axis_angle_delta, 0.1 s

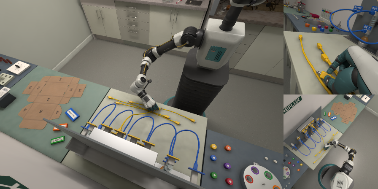R 404 -256 843, -6 55 -83, 67 64 37, 0, tips 16 38 122, 16 56 123, 7 44 66, -10 40 59, -21 41 53. Base. Camera 859 -163 1679, -52 -24 -82, -37 93 -4

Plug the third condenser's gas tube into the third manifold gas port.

position: -0.1 0.0 -0.3; rotation: -0.65 0.74 -0.17 0.3; thumb: 0.1 0.2 -0.1; index: 0.1 -0.4 -0.2; middle: 0.0 -0.1 0.3; ring: 0.0 0.0 0.2; little: 0.1 -0.1 0.2
base: 0.0 0.0 0.0
